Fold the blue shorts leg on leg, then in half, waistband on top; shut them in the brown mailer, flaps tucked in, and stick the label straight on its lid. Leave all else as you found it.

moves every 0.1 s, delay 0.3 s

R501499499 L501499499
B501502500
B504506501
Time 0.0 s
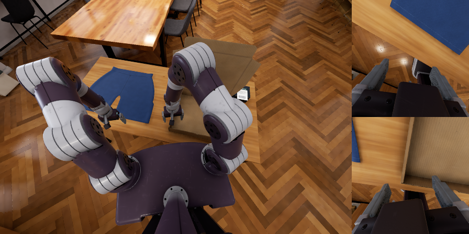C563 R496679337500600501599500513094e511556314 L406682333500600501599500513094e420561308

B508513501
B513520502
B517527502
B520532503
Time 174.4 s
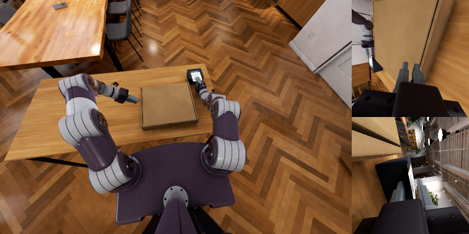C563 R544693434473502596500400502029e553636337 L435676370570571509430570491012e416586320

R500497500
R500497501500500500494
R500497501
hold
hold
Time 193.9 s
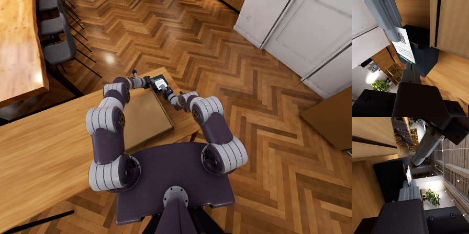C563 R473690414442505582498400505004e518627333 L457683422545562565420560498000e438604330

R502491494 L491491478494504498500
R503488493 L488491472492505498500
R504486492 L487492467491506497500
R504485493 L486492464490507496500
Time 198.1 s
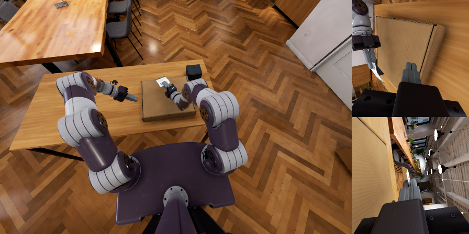C563 R479669404443504582498400503004e521603332 L435672371570571509430571491000e417584322

L500498496
hold
hold
hold
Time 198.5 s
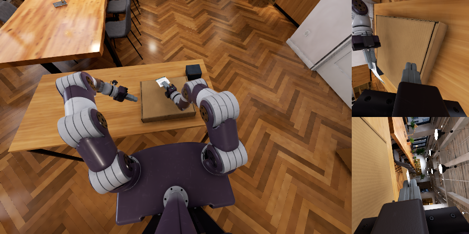C563 R479669403443504582498400504004e521602331 L435672370570571509430571491000e417583320

hold
R501499497500501500500 L502499499
R501499494 L503499500
R502499491499502500500 L505500502
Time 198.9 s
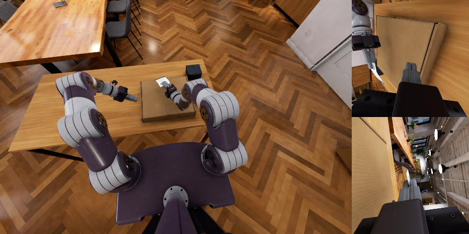C563 R479670403443504582498400504004e520603330 L435672370570571509430571491000e416584320

R503500488499504499500 L508501504
R503501484498505499500 L510502505
R503500482498506499500 L511502506
R504500480498506499500 L513501507
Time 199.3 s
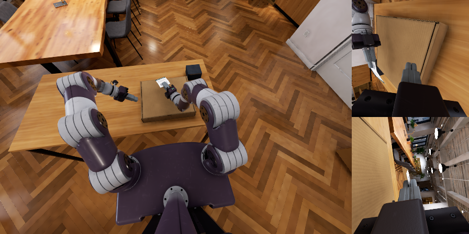C563 R479669401444505583498400504004e520602330 L436672371570571509430570491000e417584320

R504501479498507499500 L514502508
R505502478498507499500 L515503509
R504501477498507499500 L516503510
R504501478498507499500 L517503510
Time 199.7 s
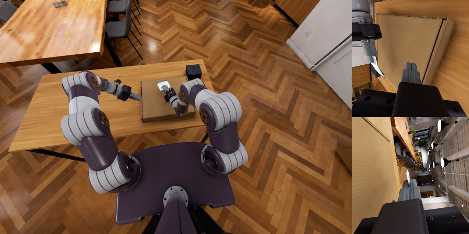C563 R480670393452509587496400508004e515597324 L441674374570571509430571491000e420586323

R504501479498507499500 L517503510
R504501480498506499500 L517503510
R503502482498506500500 L517503510
R503502485499505500500 L517504510
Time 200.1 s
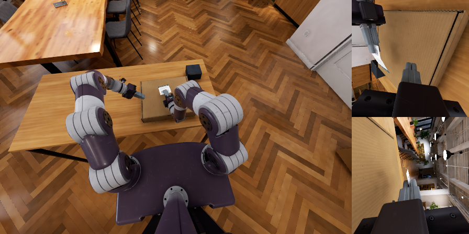C563 R482671384462513592495401512004e510595319 L448676379570571509430571491000e424589326

R503501489499503500500 L516503510
R502502491499502499500 L515503509
R502504492499502499500 L514502509
R502506493500502500500 L513503508
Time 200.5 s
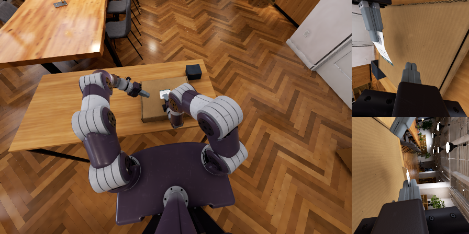C563 R483672378469515594496401515004e506594315 L454677383570571509430571491000e428591328

R502507494500502500500 L512502507
R501507495 L510501505
R501507495 L508500504
R501505496 L506500503
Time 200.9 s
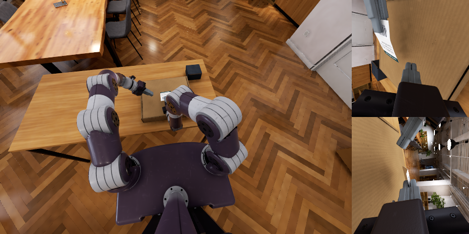C563 R483674374472517595495401516004e504596313 L460679387570571509430570491000e432595330

R501503497500501500500 L504500501
L502500500
hold
L501499499
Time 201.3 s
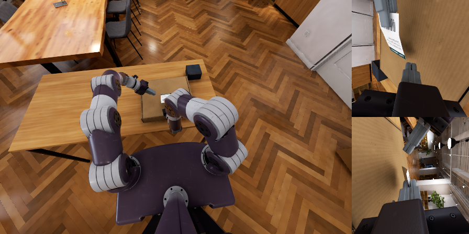C563 R484677373473517595495401516004e503598313 L463680389570571509430571491000e433596331

hold
hold
hold
R501501499 L501499499
R501503499 L503499499
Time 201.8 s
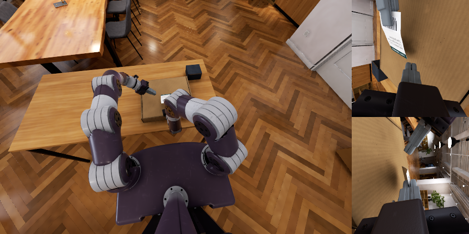C563 R484677373474517595495401516005e502598313 L464680390570571509430571491000e433596331

R501505499500499501500 L505499500
R501506499 L506499500
R501508499499499501500 L507499500
R501509498499500501500 L507499500
R501508498500500501500 L508499500
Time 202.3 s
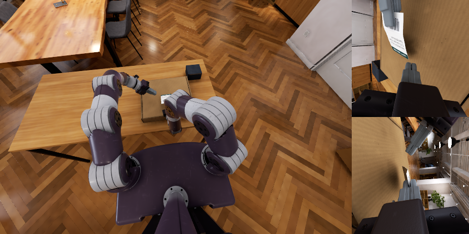C563 R484679373473517595496401516005e503601313 L465680390570571509430571491000e434596331

R500507498 L509499500
R501506498 L510500499
R501505498 L510501499
R501505498 L512502499
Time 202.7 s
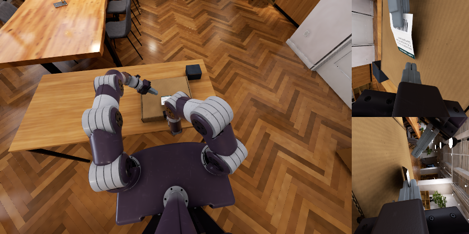C563 R484683372472517595497401517005e502604314 L468680390570571509430571491000e436596331

R501505497 L514503498
R501504497 L516504498
R501504497 L516504498
R501504497 L515505497
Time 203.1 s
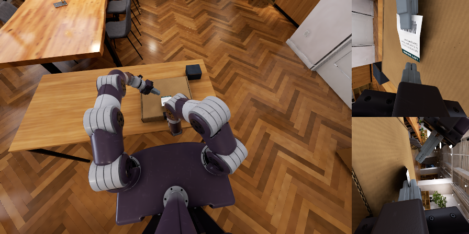C563 R484686372472517595497401517005e502607314 L472681390570571509430571491000e439596332

R501503497 L515505497
R500502498 L513505497
L512504497
R501500499 L508503498
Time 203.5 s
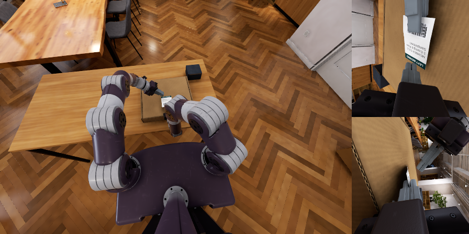C563 R484688371472517595497401517005e501609313 L479683389570571509430571491000e442597332

L505501498
hold
R500499499
L501499500
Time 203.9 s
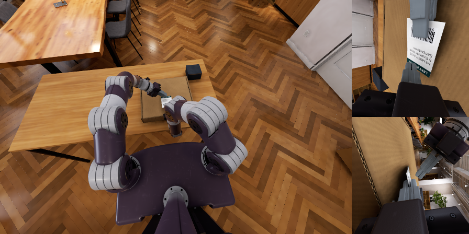C563 R484688371472517595497401517005e501609313 L483685389570571509430571491000e444598332

hold
L501499499
L502500498
L503502498
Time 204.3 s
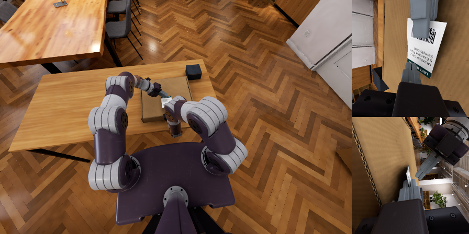C563 R484688371472517595497401517005e501609313 L483685389570571509430571491000e445598332

R501500500500499500500 L505504498
L505505498
L505506498
R501499499 L504506498
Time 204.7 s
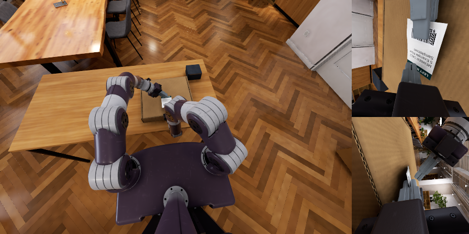C563 R484689371472517594497401517005e502609314 L484687388570571509430571491000e445599332

L502506498
L501504499
L500504499
L500504499
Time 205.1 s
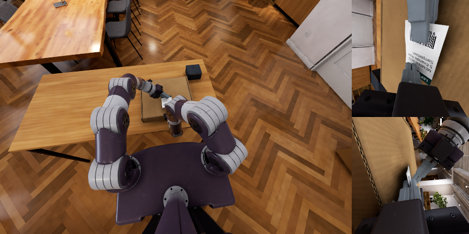C563 R484689371471517594497401517005e502610314 L486689388570571509430571491000e446600332

L500504499
R500500499500499500500 L501505499
L501505499
hold
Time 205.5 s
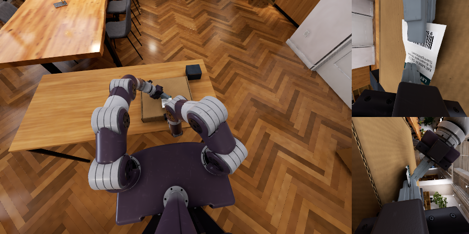C563 R484689371471517594497401517005e502610314 L486691388570571509430571491000e446602333

hold
R501498499500500500510
R501497499500500500507
R501497500
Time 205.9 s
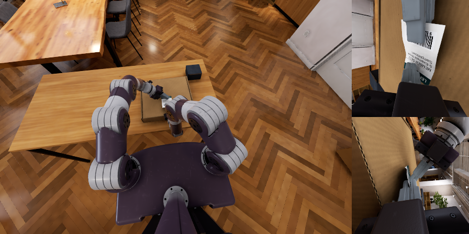C563 R484689371471517594497402517005e502610315 L486691388570570509430571491000e446603333

R501497500500500500506
R500497500
R500498499
R501498498
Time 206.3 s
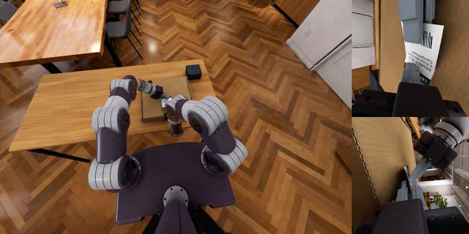C563 R484688371471517594497402517018e503609315 L486691389570570509430571491000e446603333

R502498495
R502498492
R503499489
R503499487
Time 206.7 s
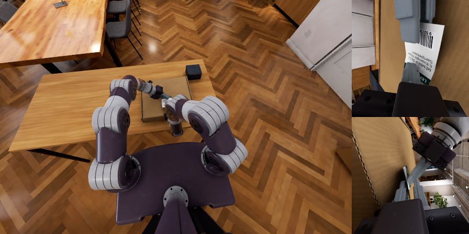C563 R485687370471517594497402517018e502608314 L486691389570570509430571491000e446603333

R503499486
R503499487
R503499488
R502499491
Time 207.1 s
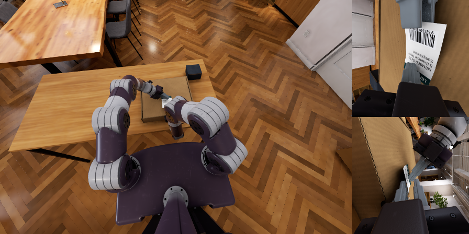C563 R485687366471517594497402517018e501608312 L486691389570570509430571491000e446603333

R501499494
R501500497
hold
hold
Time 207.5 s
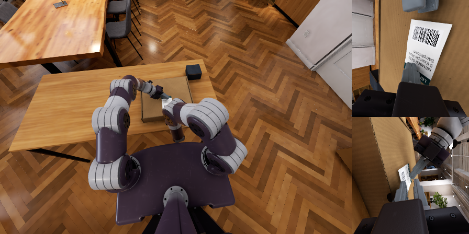C563 R486687361470517594497402517018e500608309 L486691389570570509430571491000e446603333

R501499499
R501499499500500500504
R503498500 L501500499
R505496500500500500505 L501496499
R508493499 L501493499
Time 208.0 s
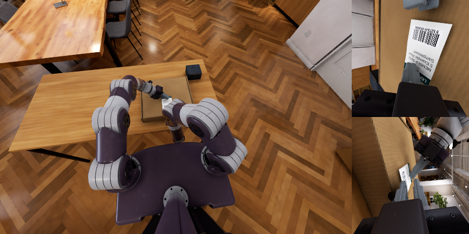C563 R486687361471517594497402517021e500608309 L486691389570570509430571491000e446603333

R511491499500500500504 L501490497
R512491499 L501492492
R514491499501500500507 L502495487
R515492500 L503497483
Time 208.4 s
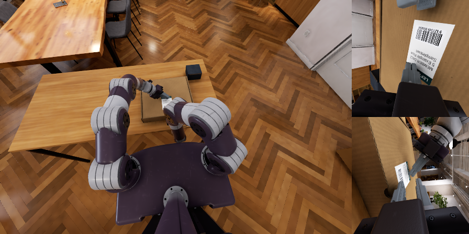C563 R489685360470518594497402518030e502606310 L486689388570571509430571491000e446600332

R517492501500500500507 L503498480
R519492501500499500500 L503498481500500500500
R522493501500497499508 L503499485
R525493501499496499500 L502502491
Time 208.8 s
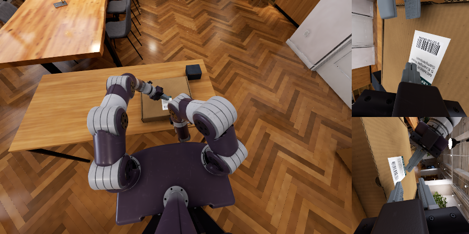C563 R495681361470518594497402517044e507603313 L487688382570571510430571491000e447595330

R527492502499496499507 L501505495
R528492502499496499500 L500507498
R529493501499496499507 L500509498
R528493501499495499500 L500508498
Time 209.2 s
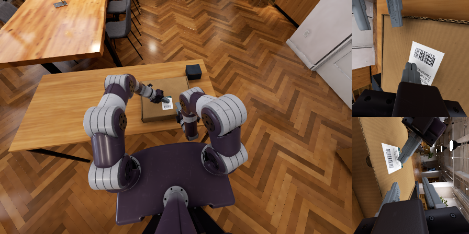C563 R504679361467519592495402519059e516600317 L487688378570571510430571491000e447593329

R528493501499495499507 L500506499
R527494501498495499500 L500505499
R526494502498495499507
R524495503499495499500
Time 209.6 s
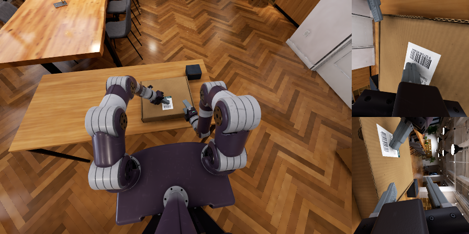C563 R517676362461522589492402520073e540595323 L487691378570570510430571491000e446596330

R521495502499496499507 L501504499
R518496501499496499500 L501500499
R515497500499497499507 L501496499
R511497500499498499500 L501492498
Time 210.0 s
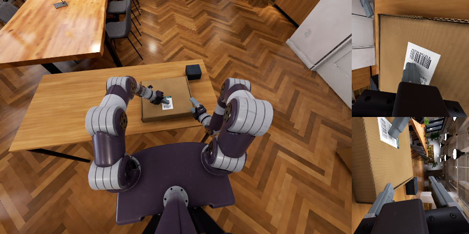C563 R528673363455524586489403521087e556591321 L487691378570570510430571491000e446596330

R506497500 L500489497
R502498499 L500492493
L501495489
L502498484
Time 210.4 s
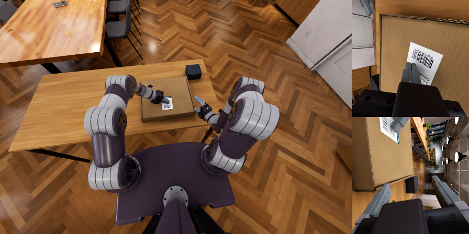C563 R533673363452526584487403522094e562589319 L487689377570571509430571491000e446594329

R500499499 L502498482
L502498483
L501499486
L500502491
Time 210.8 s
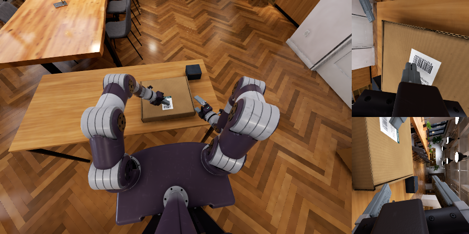C563 R533672363452526584487403522094e563589318 L488688371570571510430571491000e447590327

L500505495
L500507498
L500509499
L500508499
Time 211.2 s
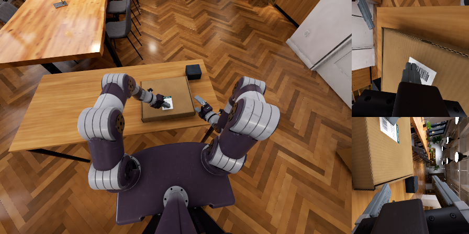C563 R533672363452526584487403522094e563589319 L488689368570571510430571491000e447589326

L499506498
L499504499
hold
L500504499
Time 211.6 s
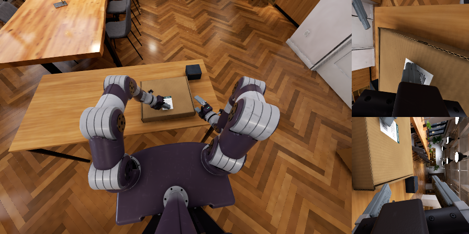C563 R533672363452526584487403522094e563589319 L489692368570570510430571491000e447592327

hold
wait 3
R498499500
R498499501
hold
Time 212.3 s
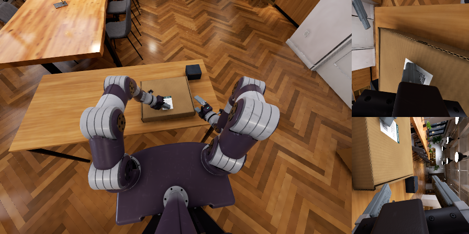C563 R533672364452526584487403522094e563589319 L488692368571570510430571491000e447592327

hold
hold
L498501498500500501509
L497497498500500501515
L494492498
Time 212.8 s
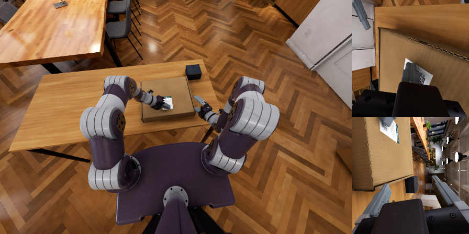C563 R533672364452526584487403522094e562589319 L488692368571570510430571491000e447592327

L492489497499500501508
L491484497
L493482497500500500508
L495485498
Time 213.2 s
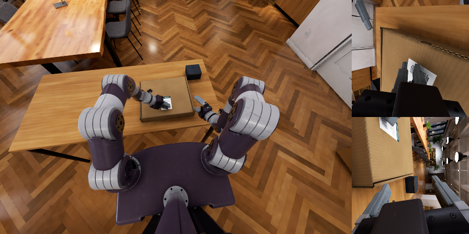C563 R532672364452526584488403522094e562588319 L487689367570571510430571491022e446590326

L496490499
L498495499
L499498499
hold
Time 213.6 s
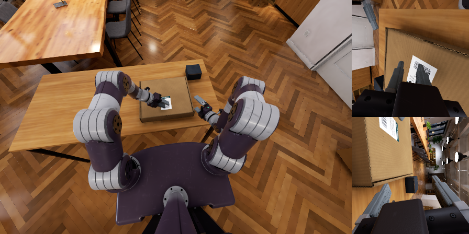C563 R533672364452526584487403522094e562588319 L484683367570571510430571491030e445584324

hold
L498495499500500500507
L495490498500500500513
L491485498
L487482497500500500507
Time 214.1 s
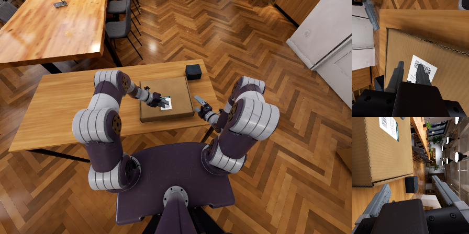C563 R533672364452526584487403522094e562588319 L484682367570571509430571491034e444583324

L485481497
L484482496500500500505
L481486496
L478489495500500500505
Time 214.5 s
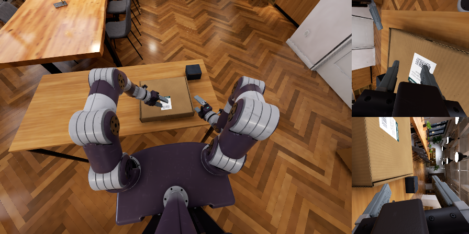C563 R533672364452526584487403522094e562588319 L480677366570571510430570491050e442579322

L473490495
L467490494500500499505
L462491493
L458491492500501500504
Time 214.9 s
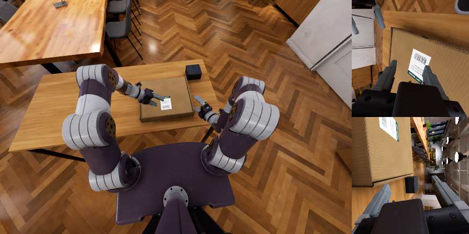C563 R533672364452526584487403522094e562588319 L471670365570571510430570491060e436573318

L456491491
L454492491500500500505
L453493491
L454493491499500500505
